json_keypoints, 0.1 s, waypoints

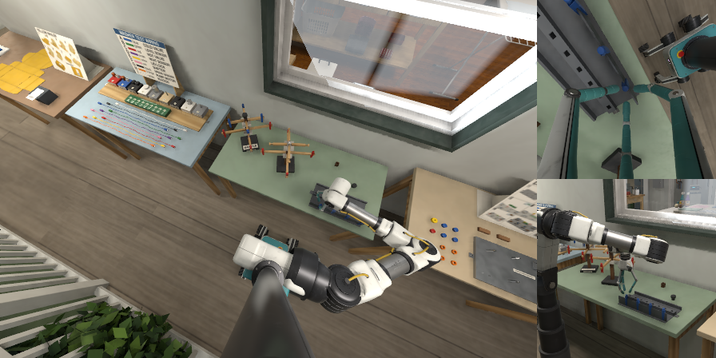R 423 -173 99, -1 2 -100, -48 88 2, 32, tips 0 -23 199, 19 11 200, -20 11 200. Base. Camera 36 14 1179, 35 15 -92, 39 -92 0
{"arm": {"points": [423.5, -175.5, 219.4, 435.1, -195.9, 98.9, 410.3, -150.3, 99.9], "thumb": [0.0, -22.5, 199.3], "index": [18.9, 11.2, 199.5], "middle": [-19.6, 11.2, 199.6]}, "base": [0.0, 0.0, 0.000]}

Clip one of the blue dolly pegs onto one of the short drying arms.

{"arm": {"points": [421.7, -176.7, 217.5, 433.8, -198.4, 97.3, 409.0, -153.1, 97.7], "index": [18.9, 11.1, 199.6], "middle": [-19.4, 11.0, 199.5]}, "base": [-0.9, -0.1, 0.000]}
